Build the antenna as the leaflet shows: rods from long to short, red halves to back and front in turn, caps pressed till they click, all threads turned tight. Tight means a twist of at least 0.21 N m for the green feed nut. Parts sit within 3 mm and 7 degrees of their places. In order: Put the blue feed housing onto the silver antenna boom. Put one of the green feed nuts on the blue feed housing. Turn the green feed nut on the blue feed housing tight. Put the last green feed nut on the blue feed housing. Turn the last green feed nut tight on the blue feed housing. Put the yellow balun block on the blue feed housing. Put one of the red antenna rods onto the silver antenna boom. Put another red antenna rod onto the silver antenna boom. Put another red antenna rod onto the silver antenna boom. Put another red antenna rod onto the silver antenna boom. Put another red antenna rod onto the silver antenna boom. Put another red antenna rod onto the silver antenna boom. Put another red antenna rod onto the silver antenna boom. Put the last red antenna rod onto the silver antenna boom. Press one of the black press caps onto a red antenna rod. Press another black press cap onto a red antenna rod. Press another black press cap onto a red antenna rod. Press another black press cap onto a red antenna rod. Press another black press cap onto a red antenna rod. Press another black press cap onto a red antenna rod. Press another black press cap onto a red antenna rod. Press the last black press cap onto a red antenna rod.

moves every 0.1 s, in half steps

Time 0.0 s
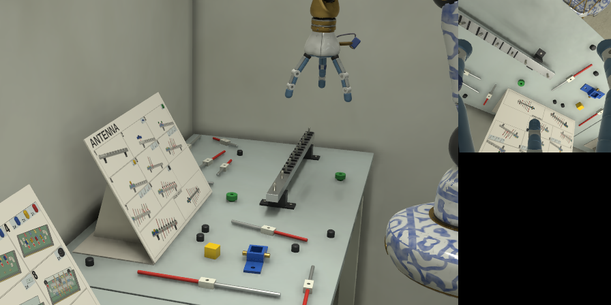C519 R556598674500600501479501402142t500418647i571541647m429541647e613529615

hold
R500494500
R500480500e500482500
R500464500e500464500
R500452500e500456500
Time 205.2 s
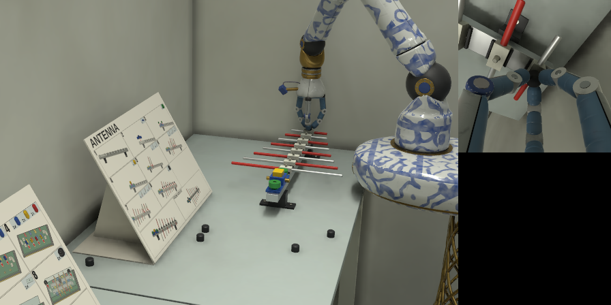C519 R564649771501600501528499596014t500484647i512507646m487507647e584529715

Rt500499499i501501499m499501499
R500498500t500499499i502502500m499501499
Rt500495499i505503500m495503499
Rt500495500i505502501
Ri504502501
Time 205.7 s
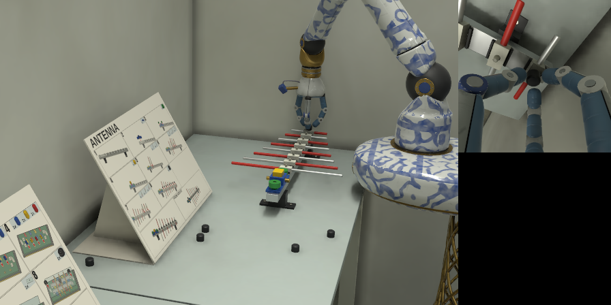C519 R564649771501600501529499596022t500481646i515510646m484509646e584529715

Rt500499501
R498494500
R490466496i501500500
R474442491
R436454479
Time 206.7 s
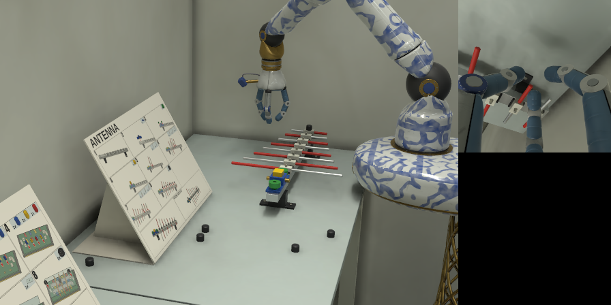C519 R530642761502600501526499597027t500479647i519511646m481511646e573536707

R375520463500472506500
R373520463500468506500
R375520463500466506500
R375520463502466506500
R375520465502466506500
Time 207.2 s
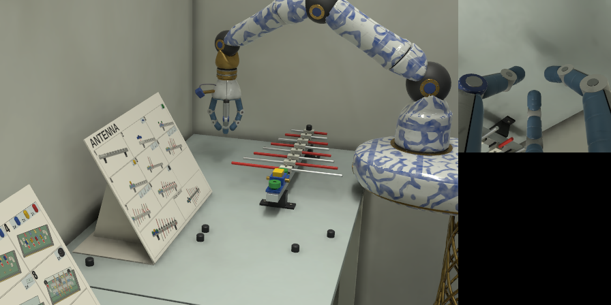C519 R496647751499600501497499600027t500479647i519511646m481511646e558553707

R381520466502468506500
R397518472500476506500
R422514478500482506500
R456508489500490504500
hold
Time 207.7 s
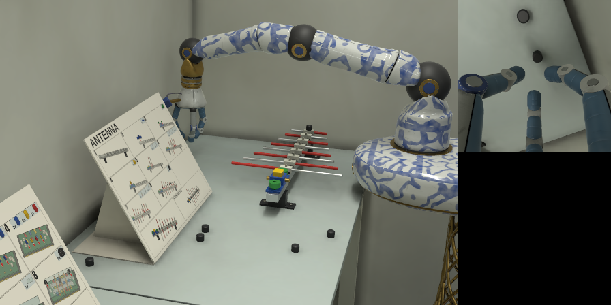C519 R473651744496600502478498598027t500479647i519511646m481511646e549577710

hold
hold
R496536504t500497500i502501500m498502500
R494572506
R494576506i502501500
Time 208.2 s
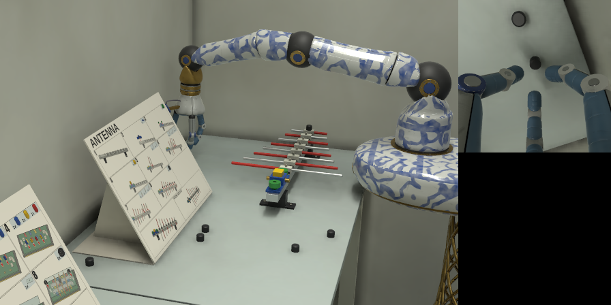C519 R471659745495600501478498597031t500476647i520511646m480512646e548582711

R496558502
R498536500
R498520502
R500508502
hold
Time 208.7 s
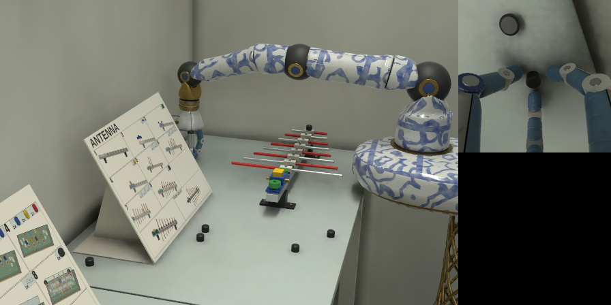C519 R471668745495600501478498597033t500476647i521512646m479512646e547589713

hold
Rt500503500i498499500m502499500
Rt500505500i496498500m504498500
Rt500505500
Rt500505500i496498500m504498500
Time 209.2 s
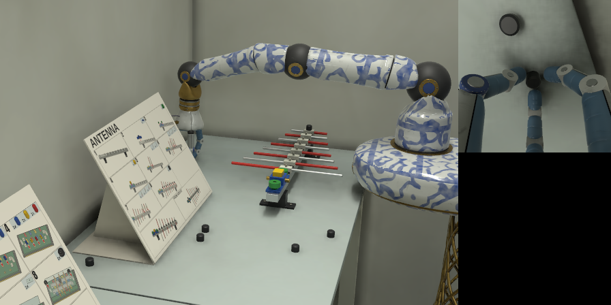C519 R471668745495600501478497597026t500480647i518510646m482511646e547589713

Rt500505500i496498500m504497500
Rt500505500i496498500
Rt500505500i496498500m504497500
Rt500505500i496497500m504498500
Rt500501500i500499500m501500500
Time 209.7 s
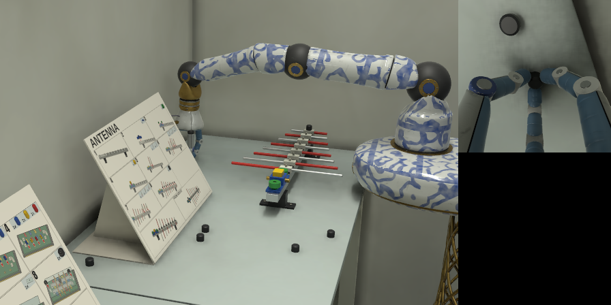C519 R471668745495600501478497597015t500486647i514508647m486509647e547589713

Rt500504498i495497497m506497497
Rt500508495i489494493m511493493
Rt500511494i486492492m514491492
R502494500
R506464500t500507497i492496496m509494495
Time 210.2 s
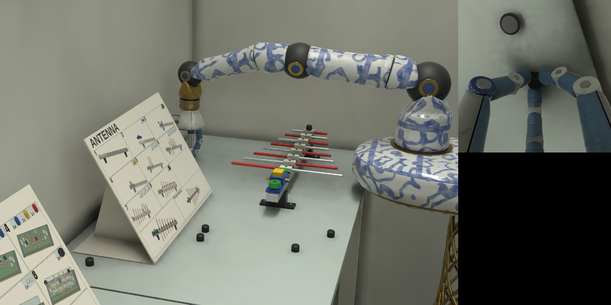C519 R471667745495600501478498597013t500487646i512507646m487508646e547588712

R516430502
R548412507i491495496m510494495
R580416512t500508496
R608438516500500498500t500509496i490494495m511493494
R624462519t500510495i488494493m512493493e560384481
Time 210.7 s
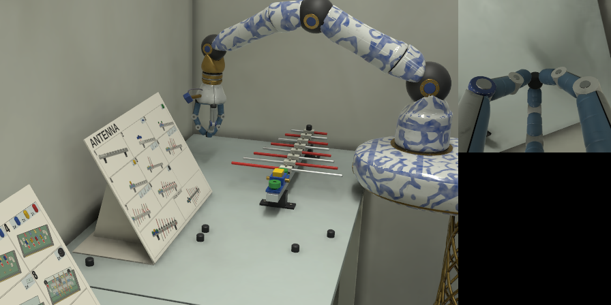C519 R487649747494600502478497597013t500487646i513507646m486508646e556557708

R630480521i487493493m513492493
R632486521498500496500
R632490521t500510495
R633490523
R630490521
